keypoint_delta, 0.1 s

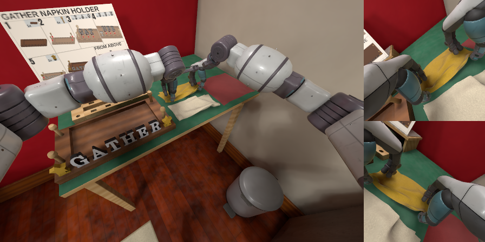R 86 425 657, 0 100 -1, -61 1 80, 37, tips 21 30 153, 30 87 155, 6 86 154. L -61 425 563, 1 100 0, 38 0 -92, 36, tips 21 -30 153, 30 -86 155, 5 -86 154. Base. Camera 458, 0 75 67, 100 0 0

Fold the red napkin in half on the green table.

R500485500497500504503500496i500500499m500500500 L500485500502500496498500504t500500500i500500501m500500500 B500500500
